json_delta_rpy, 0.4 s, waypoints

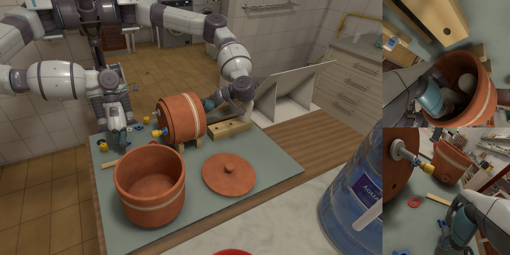R 678 -16 38, 1 0 -100, 97 -24 1, 20, tips 24 30 134, 25 86 136, 9 54 92. L 711 250 156, -14 -98 12, 61 1 80, 41, tips 22 -28 153, 30 -88 154, 6 -90 154. Base. Camera 1372 -52 656, -68 35 -64, 44 90 2

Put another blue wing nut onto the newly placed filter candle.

{"right": {"position": {"x": 0.1, "y": 0.5, "z": -9.4}, "grip": 0.18, "thumb": {"thumb_x": -0.1, "thumb_y": 0.1, "thumb_z": 0.0}, "index": {"index_x": 0.0, "index_y": -0.1, "index_z": 0.0}, "middle": {"middle_x": 0.0, "middle_y": -0.1, "middle_z": -0.7}}, "left": {"position": {"x": 0.0, "y": 0.9, "z": 0.6}, "rotation": {"roll": -0.1, "pitch": 0.0, "yaw": 0.0}, "grip": 0.22, "thumb": {"thumb_x": 1.9, "thumb_y": -26.6, "thumb_z": -7.1}, "index": {"index_x": -1.0, "index_y": 17.8, "index_z": -4.8}, "middle": {"middle_x": 0.1, "middle_y": 10.9, "middle_z": -3.7}}, "base": {"forward": -0.1, "left": 0.0, "turn_left": 0.0}}
